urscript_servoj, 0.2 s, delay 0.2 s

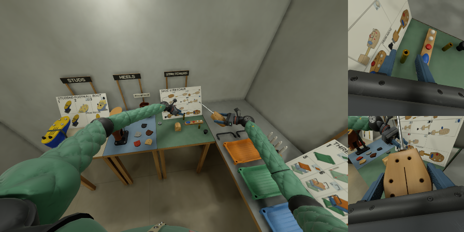R joints 27 33 -22 83 -76 56 -70, 889 -242 184, 39 88 -27, 91 -40 0, 88. L joints 60 27 -77 63 -74 32 -51, 1009 61 100, 39 -70 -60, -87 -49 0, 42. Torso joints 819. Base. Camera 150 10 825, 74 11 -67, 14 -99 0
servoj([0.4652, 0.5723, -0.3842, 1.4410, -1.3255, 0.9831, -1.2196]) # right
rq_move(52) # right
servoj([1.0421, 0.4766, -1.3435, 1.0984, -1.2852, 0.5608, -0.8922]) # left
rq_move(158) # left
set_torso([0.819])
set_base([0.000, 0.000, 0.0000])

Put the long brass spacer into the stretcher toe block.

servoj([0.4642, 0.5742, -0.3846, 1.4472, -1.3266, 0.9812, -1.2149]) # right
rq_move(75) # right
servoj([1.0434, 0.4807, -1.3451, 1.1051, -1.2874, 0.5599, -0.8869]) # left
set_base([0.000, 0.000, 0.0002])
